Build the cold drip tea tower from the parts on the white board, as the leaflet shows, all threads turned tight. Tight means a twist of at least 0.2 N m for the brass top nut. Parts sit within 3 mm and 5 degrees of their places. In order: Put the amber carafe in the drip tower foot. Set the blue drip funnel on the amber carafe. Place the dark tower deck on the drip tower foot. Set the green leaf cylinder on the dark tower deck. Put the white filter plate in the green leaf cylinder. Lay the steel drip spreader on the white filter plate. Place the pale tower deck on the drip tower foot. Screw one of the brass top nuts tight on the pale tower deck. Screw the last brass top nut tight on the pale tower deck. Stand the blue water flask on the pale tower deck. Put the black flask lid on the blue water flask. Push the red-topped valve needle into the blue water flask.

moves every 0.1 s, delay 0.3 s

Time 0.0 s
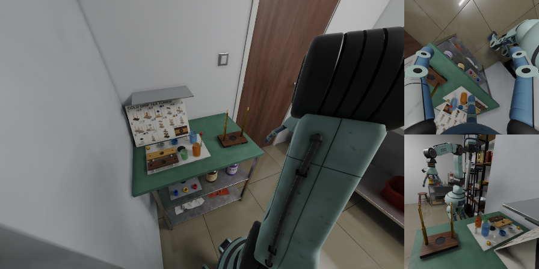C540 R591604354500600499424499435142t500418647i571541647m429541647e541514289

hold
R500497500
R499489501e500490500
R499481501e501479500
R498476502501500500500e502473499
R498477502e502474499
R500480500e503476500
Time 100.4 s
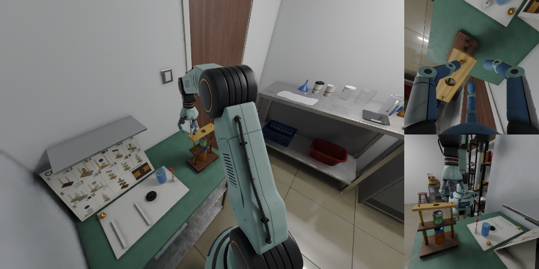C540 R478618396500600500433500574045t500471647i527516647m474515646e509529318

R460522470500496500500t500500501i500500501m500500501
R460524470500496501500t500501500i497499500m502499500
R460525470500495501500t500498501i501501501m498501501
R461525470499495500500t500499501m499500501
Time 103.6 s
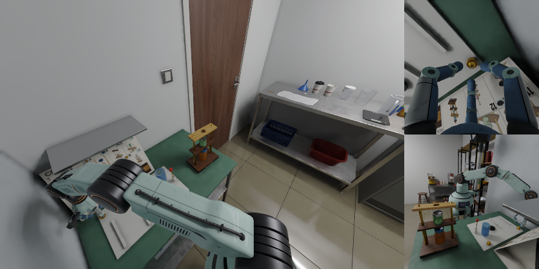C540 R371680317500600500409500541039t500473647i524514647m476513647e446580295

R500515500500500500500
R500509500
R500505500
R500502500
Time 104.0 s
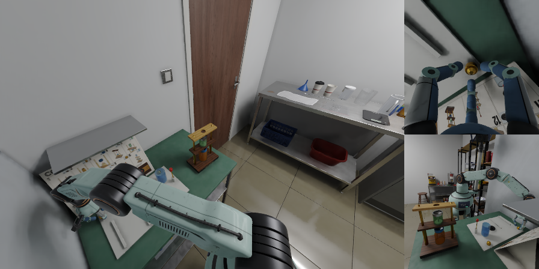C540 R371688317500600500409500541039t500473647i524514647m476513647e445585295

R500501500
hold
hold
hold
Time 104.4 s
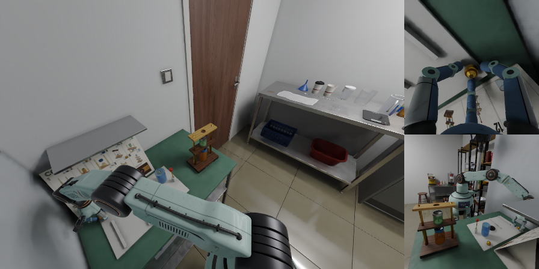C540 R371689317500600500409500541039t500473647i524514647m476513647e445586295

Rt500506500i496497500m505498500
hold
Rt500506500i496497500m505498500
Rt500506500i496498500m505497500
Rt500506500i496498500m505497500
Rt500501500i495498500m501499500
Rt500500499i495497500
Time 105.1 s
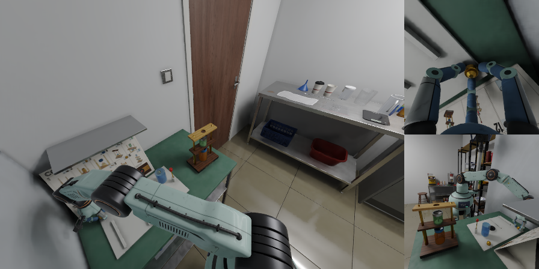C540 R371689317500600500409500541027t500479647i520511647m481511647e445586295

Rt500508497i494496497m508494496
Rt500513494i489494493m515491492
Rt500514494i488493493m517491492
R501495501
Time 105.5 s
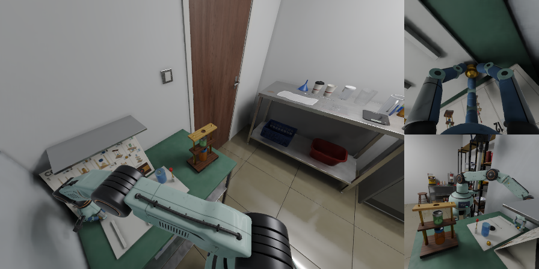C540 R371689317500600500409500541024t500480647i516509647m482510647e445586295

R503486502500499500500t500512495m515490492
R510479507500497500500
R521477515500495500500i488493493
R530476521500493500500t500513494i486492492m516489491
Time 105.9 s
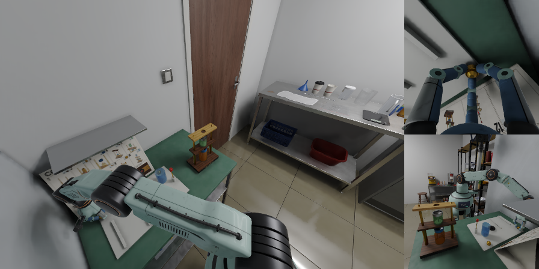C540 R371688318500600500409500541021t500483647i516509646m484511647e446583295

R535475525500492500500t500515493i484491491m518488489
R537476526500491499500t500516492i482490490m520487488
R538476526500491499500
R538476527500491499500
